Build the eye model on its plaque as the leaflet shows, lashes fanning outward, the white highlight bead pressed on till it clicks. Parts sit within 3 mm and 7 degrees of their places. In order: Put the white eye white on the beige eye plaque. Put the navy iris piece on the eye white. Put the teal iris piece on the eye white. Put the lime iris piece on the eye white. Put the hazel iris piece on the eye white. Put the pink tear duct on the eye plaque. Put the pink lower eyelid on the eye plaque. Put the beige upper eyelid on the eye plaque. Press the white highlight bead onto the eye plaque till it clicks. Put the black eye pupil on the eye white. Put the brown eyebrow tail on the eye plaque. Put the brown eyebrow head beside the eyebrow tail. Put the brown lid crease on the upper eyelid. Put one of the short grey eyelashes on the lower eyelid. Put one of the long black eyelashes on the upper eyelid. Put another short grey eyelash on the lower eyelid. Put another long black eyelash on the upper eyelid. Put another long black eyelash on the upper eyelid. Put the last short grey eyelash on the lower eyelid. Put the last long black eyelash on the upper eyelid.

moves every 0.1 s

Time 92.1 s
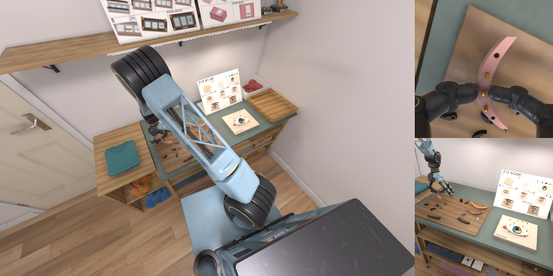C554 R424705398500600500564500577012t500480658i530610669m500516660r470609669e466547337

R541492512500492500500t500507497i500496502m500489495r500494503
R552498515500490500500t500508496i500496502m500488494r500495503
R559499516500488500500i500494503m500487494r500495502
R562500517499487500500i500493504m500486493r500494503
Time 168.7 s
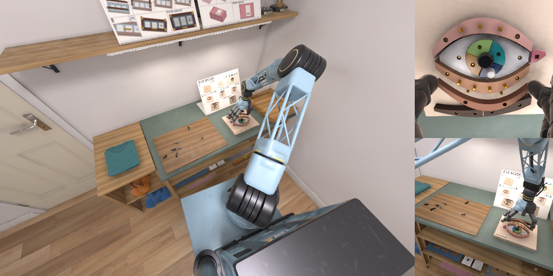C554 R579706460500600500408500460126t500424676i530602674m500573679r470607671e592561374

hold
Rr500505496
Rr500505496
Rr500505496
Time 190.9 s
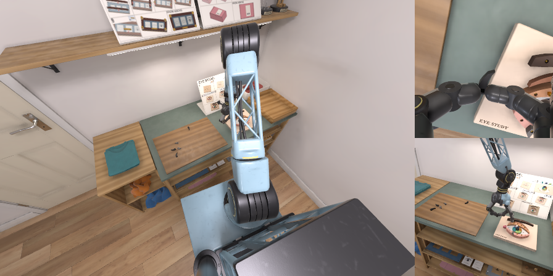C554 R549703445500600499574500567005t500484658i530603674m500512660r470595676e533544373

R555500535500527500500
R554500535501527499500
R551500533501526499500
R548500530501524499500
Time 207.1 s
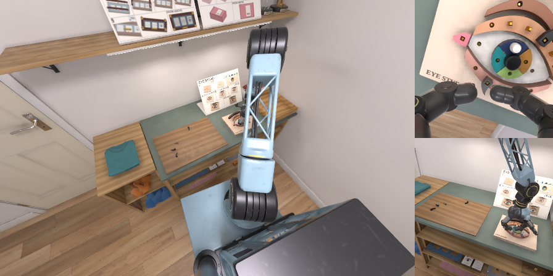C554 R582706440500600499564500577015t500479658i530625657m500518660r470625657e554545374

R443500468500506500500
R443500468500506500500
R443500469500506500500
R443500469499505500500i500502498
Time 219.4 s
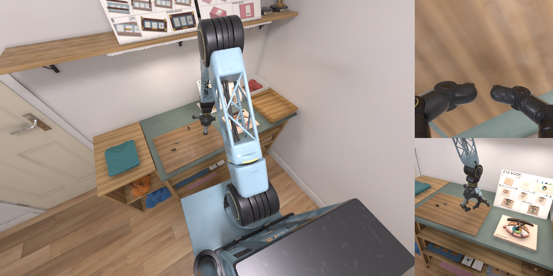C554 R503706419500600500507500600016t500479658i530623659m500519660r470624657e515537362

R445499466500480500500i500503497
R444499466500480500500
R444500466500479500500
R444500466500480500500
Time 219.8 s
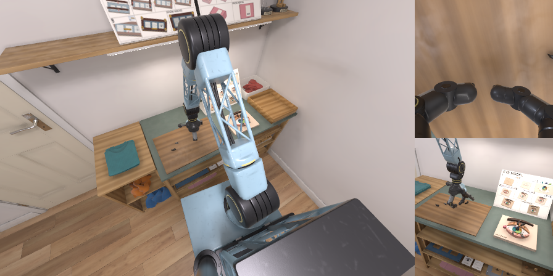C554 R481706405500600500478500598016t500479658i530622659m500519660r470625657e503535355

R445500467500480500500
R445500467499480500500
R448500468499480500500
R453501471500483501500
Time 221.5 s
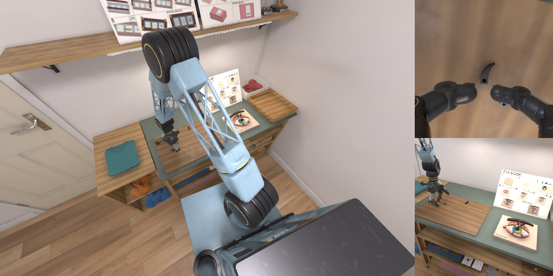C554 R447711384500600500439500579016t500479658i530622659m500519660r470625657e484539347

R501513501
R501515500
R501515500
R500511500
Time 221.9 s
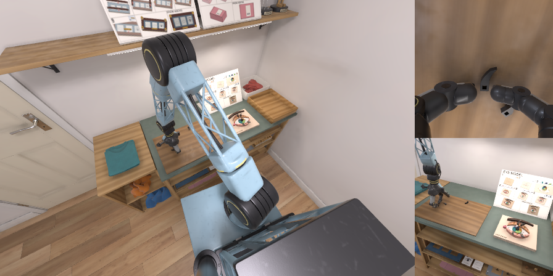C554 R448717384500600500439500579016t500479658i530622659m500519660r470625657e482543349

R500507500
hold
hold
hold
R500499501t500502500i500502498m500498500
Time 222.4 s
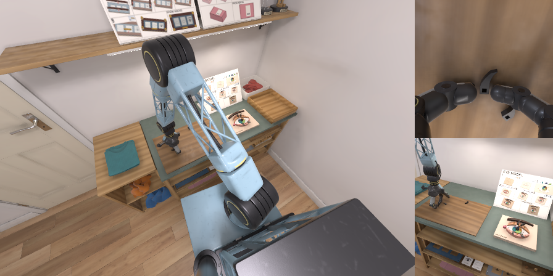C554 R447718384500600500439500579016t500479658i530622659m500518660r470625657e481544350

Rt500505500m500495500
Rm500495500
R500500500t500504500i500503497m500495500
Rt500504500m500495500
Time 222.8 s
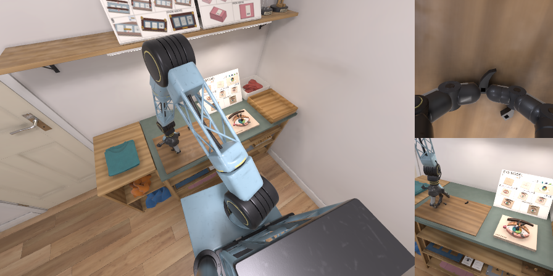C554 R447718385500600500439500579006t500484658i530621660m500513660r470625657e481544350

R500499500t500501500m500498500
R500496500t500500499i500503497m500497498r500499501
R500493500t500501498i500500499m500495497r500494505
R501484500i500498502r500493506
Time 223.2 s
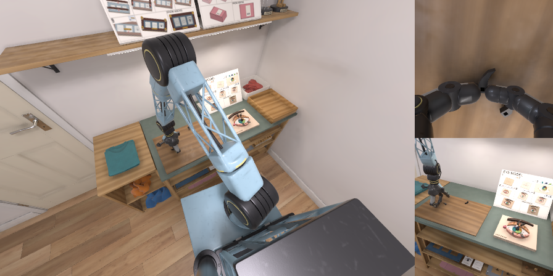C554 R447716385500600500439500579005t500483658i530618663m500512660r470622659e482543349

R503475501500501500500t500504498i500496503m500494497r500492506
R508470506500503500500t500505498i500496503r500492506
R517471510500505500500i500496503m500493497r500492506
R530480519500509500500i500497502r500492505
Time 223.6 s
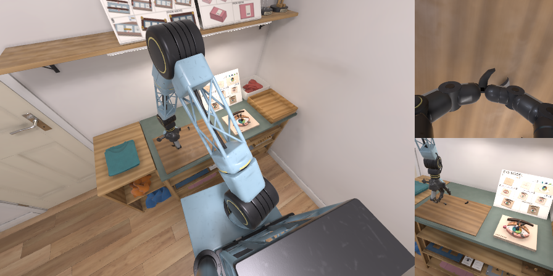C554 R452705387500600500443500582005t500484658i530611668m500512660r470612667e488535346

R541489524499512500500t500505497i500498501r500492505
R551497531499515500500i500499501r500492505
R555499534500517500500r500492505
R558499535500518500500i500502498r500492505
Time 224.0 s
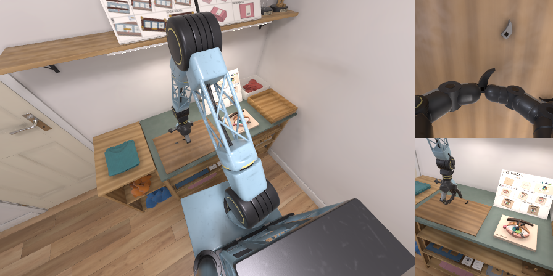C554 R472703400500600500462500592005t500484658i530606671m500511660r470602673e499533351

R558500535500517500500r500493504
R558500535500517500500
R558500535500517499500
R557500535501517499500
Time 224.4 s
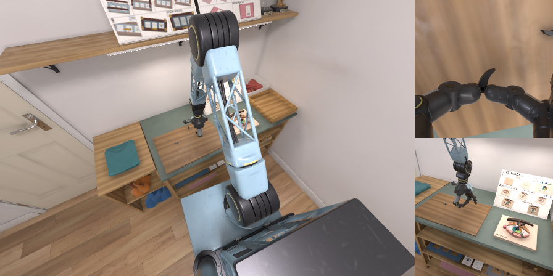C554 R492703412500600500482500598005t500484658i530602674m500511660r470597676e512534358

R557501534501517500500
R558500534500517500500
R558500534500517500500
R557500535500518500500
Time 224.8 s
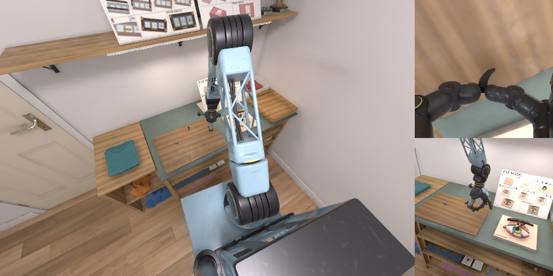C554 R518703428500600500509500600005t500484658i530602674m500511660r470597676e523537364

R558500535501518499500
R558500535501517499500
R557500535501517500500
R557500534500517500500
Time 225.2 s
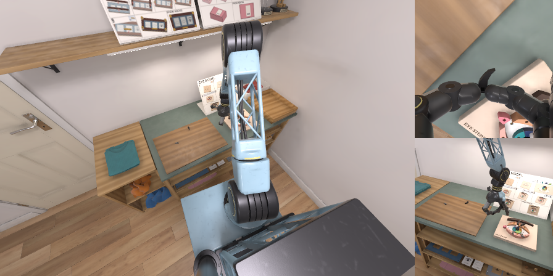C554 R542703442500600500533500594005t500484658i530602674m500511660r470597676e534542371

R558500534500517500500
R555500533501516500500
R552500531501516500500
R543501525501513499500
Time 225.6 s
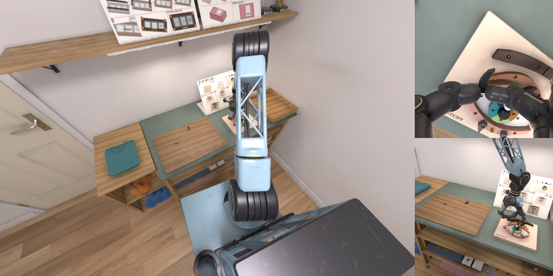C554 R563703455500600500553500585005t500484658i530602674m500511660r470597676e543549377

R532503520500510499500
R518506512501505499500
R510507506501503500500
R503505501
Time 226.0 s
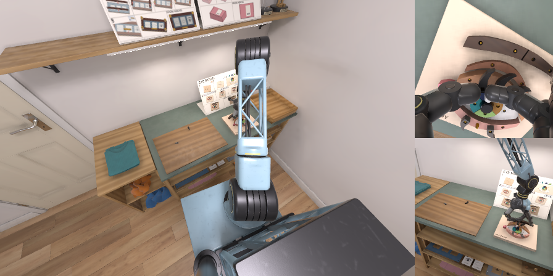C554 R571705459500600500560500580005t500484658i530602674m500511660r470597676e547554381

hold
hold
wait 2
Ri500502499r500506497
hold
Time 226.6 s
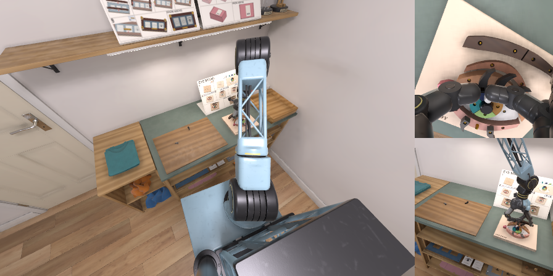C554 R571706459500600500559500580005t500484658i530602674m500511660r470598675e547554381

Rr500506497
Ri500502499r500506497
Ri500502499r500506497
Rr500505497
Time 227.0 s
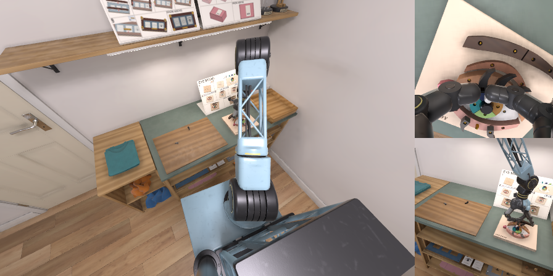C554 R571706459500600501559500580005t500484658i530604673m500511660r470608670e547554381

Ri500502499r500503498
R500500500499500500500i500502499r500502499
hold
hold
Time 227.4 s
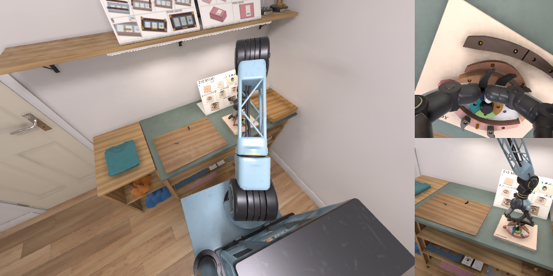C554 R571706459500600500559500580005t500484658i530606672m500511660r470610669e547555381

hold
R501500500
R501501501501500501500
R501503500
R501504500500499501500
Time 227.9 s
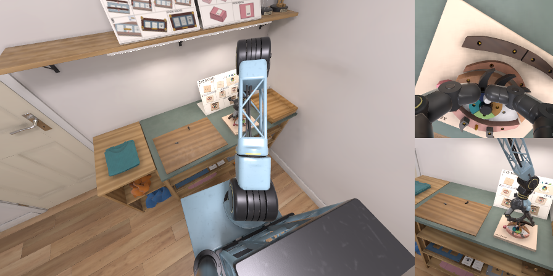C554 R571706459499600500559500580005t500484658i530606672m500511660r470611669e548555381

R500505500
R500505500
R500505499
R500505499
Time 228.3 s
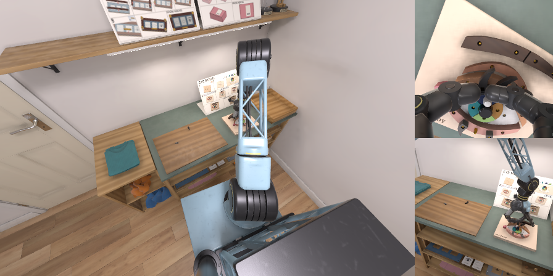C554 R571708459499600500559501581005t500484658i530606672m500511660r470611669e549556382

hold
hold
hold
R500500500t500504498i500502499m500495498r500501499
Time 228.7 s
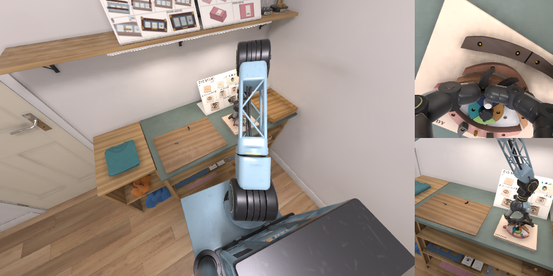C554 R571709459499600500559501581005t500484658i530606671m500511660r470611669e549557382

Rt500501499i500501500m500498499
Rt500499500i500499500m500501500r500501500
hold
Rt500498500m500502500r500499501
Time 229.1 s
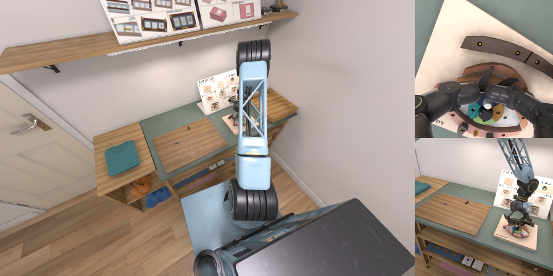C554 R571709459499600500559501581005t500483658i530605672m500512660r470612667e549557382

Rt500497500i500504498m500504500r500502499
Rt500497500m500505500
Ri500503498m500505500
Rt500499500i500501499m500505501
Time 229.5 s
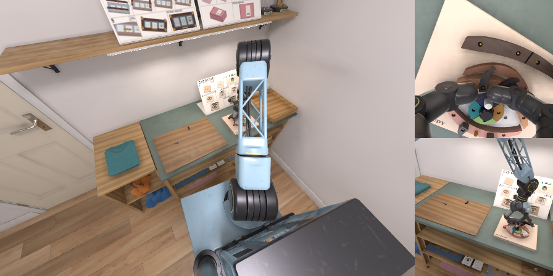C554 R571709459499600500559501581011t500480658i530609670m500514659r470612668e549557382

Rm500505501
Rm500505502
R500498500m500505502
R499496499500500499500m500506503
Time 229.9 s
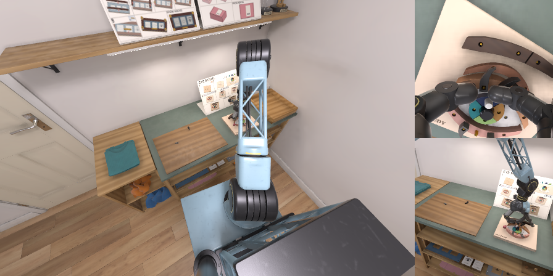C554 R571709459499600500559501581014t500480658i530606672m500517660r470612668e549556382

R499495496
R498496492t500501500i500505496m500499500r500505496
R499499490i500513491m500497499
R500502490r500505496
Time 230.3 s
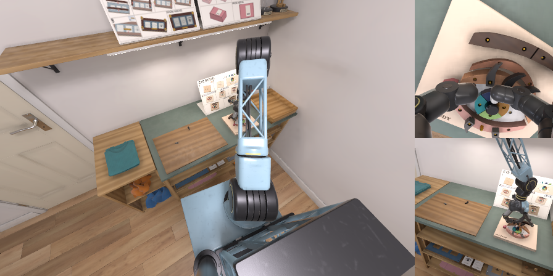C554 R570708456500600500559500581014t500481658i530610669m500518661r470612667e548554381

R500504494i500516487r500512490
R500505497i500511490
R499505500i500509492
R498503501r500505496
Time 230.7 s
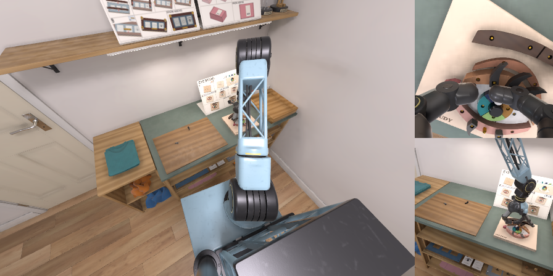C554 R570709455500600500559500581012t500481658i530619662m500516659r470621660e548554381

R498501501r500505496
R498500501i500503497r500503497
R497500502i500503497
Rr500502498
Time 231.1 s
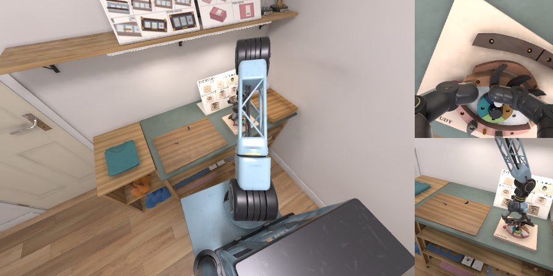C554 R569709456500600500559500581012t500481658i530619662m500516659r470622660e547554381

R498499501i500503497m500501502
R498498501
R499496501i500506495
R500495501i500507494
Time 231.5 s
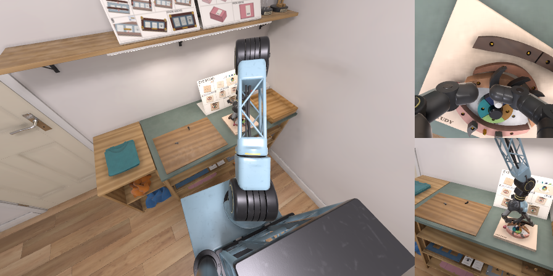C554 R569708456500600500559500581013t500481658i530620661m500517661r470623659e547554381

Ri500508493m500500499
R500498500i500503497r500503497
hold
hold
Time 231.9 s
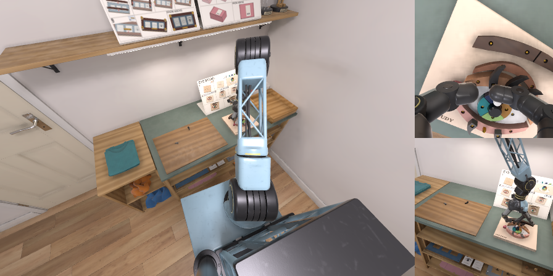C554 R569707456500600500559500581013t500481658i530624657m500517660r470622659e547554381

R498497499t500499500m500501500
R494495497
R484495492500499500500
R474498487500497500500t500499500
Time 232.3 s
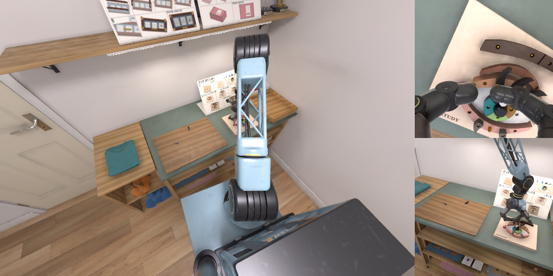C554 R565706454500600500558500581014t500480658i530624657m500518660r470622659e545552379

R460499481500495499500
R450499476500495499500
R442499472500494500500
R441500471500494500500
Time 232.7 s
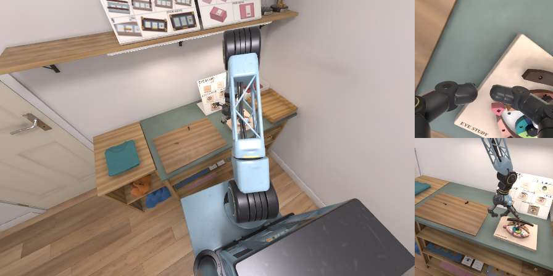C554 R545706444500600501552499586015t500480658i530624657m500518660r470622659e535546375

R440500471499493500500
R439500471499493500500
R440500471499494500500
R441500470500494500500
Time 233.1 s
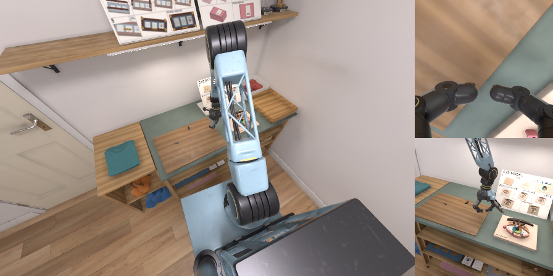C554 R521706433501600500544500590015t500480658i530624657m500518660r470622659e521542369

R440500471500494500500
R440500471500493501500
R440500471499493501500
R441500471499494500500
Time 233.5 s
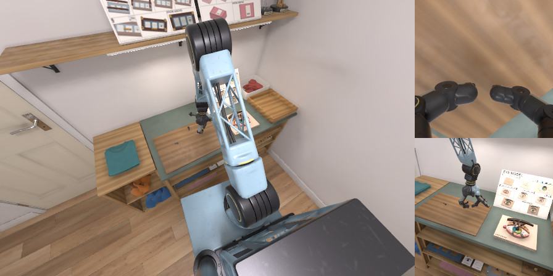C554 R496706421500600500535500594015t500480658i530624657m500518660r470622659e508539362

R440499471500494500500
R440500471500494500500
R440500471500493500500
R440500471499493500500
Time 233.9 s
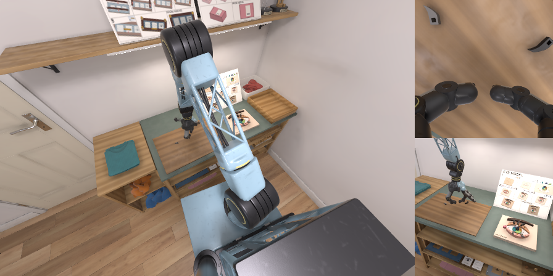C554 R472706409501600500527499596015t500480658i530624657m500518660r470622659e494538353

R443500472499494501500
R449500475500495501500
R460504481500496500500
R471508486500497500500
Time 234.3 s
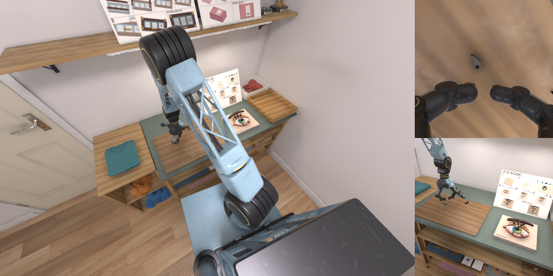C554 R453707400501600500520500598015t500480658i530624657m500518660r470622659e483539346

R484511492
R494510496500499501500
hold
R500502500
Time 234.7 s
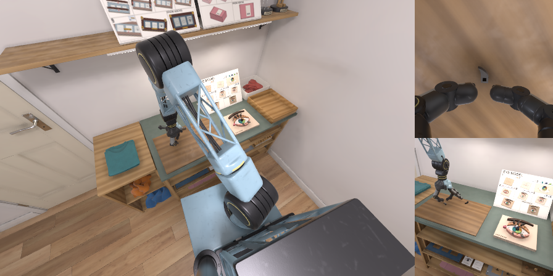C554 R450710398500600500519500598015t500480658i530624657m500518660r470622659e479542346

hold
hold
R500501501
R501503501
R501508500
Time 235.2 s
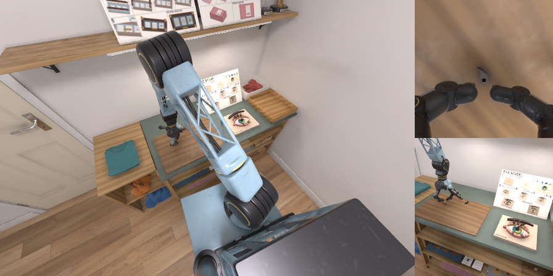C554 R450711399500600500519500598015t500480658i530624657m500518660r470622659e479542347

R500513500
R500516499
R500515500
R500510500
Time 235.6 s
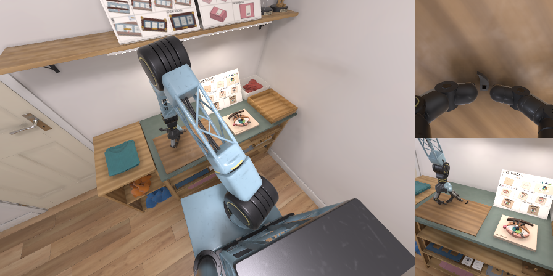C554 R451716398500600500519500598015t500480658i530624657m500518660r470622659e478546349

R500506500
hold
hold
hold
Rt500504500m500496500r500503498
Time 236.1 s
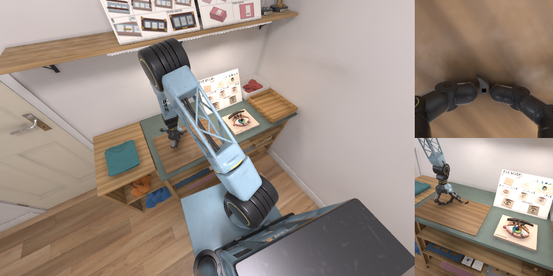C554 R450718398500600500519500598015t500480658i530624657m500518660r470622659e477547350

R500500501t500505500m500495500
Rt500505500m500495500
Rt500504500m500495500
R500499500t500499500m500499500
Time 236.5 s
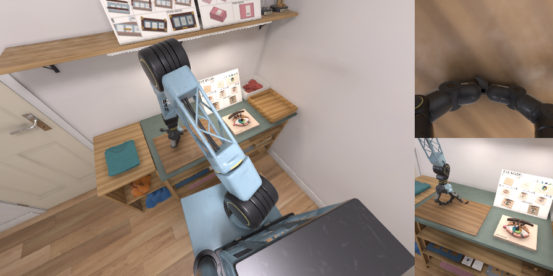C554 R450718399500600500519500598006t500484658i530624657m500513661r470624657e477547350

R500498500t500500499i500498501m500496498r500498502
R500497500t500502498i500493506m500495497r500494505
R500493500t500503498i500493506m500495497r500493506
R501483500t500504498i500493506m500494497r500492506
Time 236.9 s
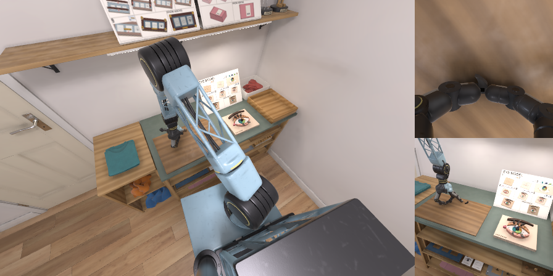C554 R450716399500600500519500598005t500484658i530619661m500512660r470620661e478546349

R503474501500499500500i500492506r500492506
R510470503500495500500t500505497i500492506m500493496r500492506
R520472506500491500500i500492505r500492505
R534481511500484500500i500492505r500492505
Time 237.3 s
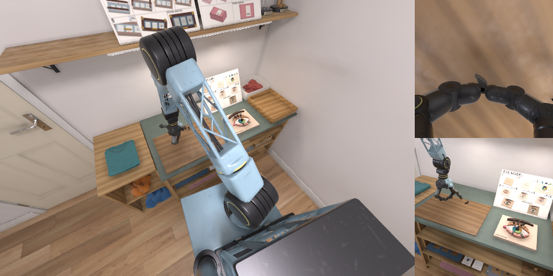C554 R454706400500600500513500599005t500484658i530610668m500512660r470610668e484538346

R546490515499478500500i500492505m500492496r500492505
R555497518499474500500i500492505r500492505
R558499519500473500500i500493504r500492504
R558499519500472500500
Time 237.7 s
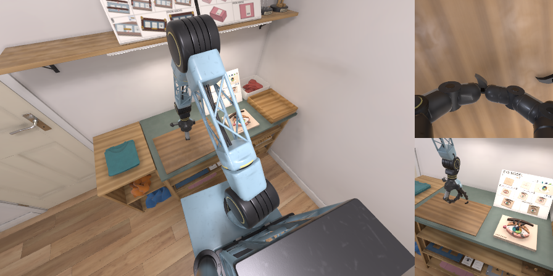C554 R474703406500600500479500598005t500484658i530600674m500512660r470600674e501535353

R558500518500472500500r500496502
R559500519500473500500r500496502
R559500518500473500500
R558500518500472499500
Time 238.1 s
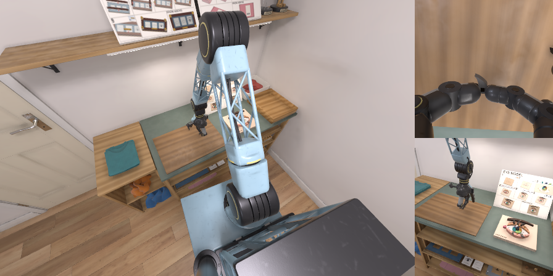C554 R498703414500600500443500582005t500484658i530599675m500512660r470595676e521534361

R558500519500472499500
R559500519500472500500
R560500519500473500500
R559500519500473500500
